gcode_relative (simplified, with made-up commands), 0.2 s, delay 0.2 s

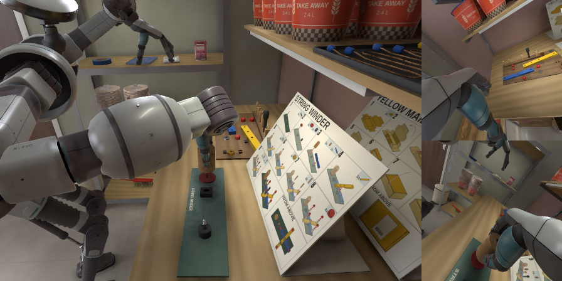R 518 -510 1005, 6 17 -98, 34 92 18, 46, tips 21 23 153, 30 90 154, 6 90 155. L 509 15 1203, 0 0 -100, -100 0 0, 119, tips 21 14 152, 30 -130 154, 6 -130 154. Camera 270 -1134 1406, 35 81 -47, 91 -41 -2

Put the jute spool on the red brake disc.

T1 G91 G1 X0.0 Y0.2 Z-8.0 A0.0 B0.0 C0.0 S31.2
